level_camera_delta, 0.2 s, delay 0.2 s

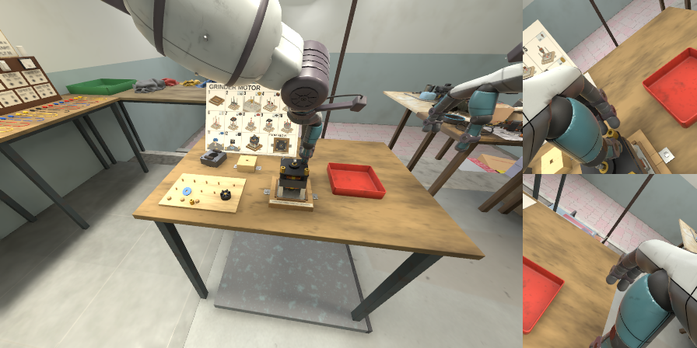R 489 199 427, 0 100 -1, 13 1 99, 90, tips 22 3 153, 34 113 155, 9 113 154. L 134 277 450, 2 100 -1, -28 0 -96, 16, tips 21 -40 154, 33 -75 154, 9 -76 155. Base. Head 4 38. Camera 419, 0 61 79, 100 0 0

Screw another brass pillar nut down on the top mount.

R500501500500500500501t500500500i500500500m500500500 L502501500500425501484t500490499i500508500m500508499 B500500500
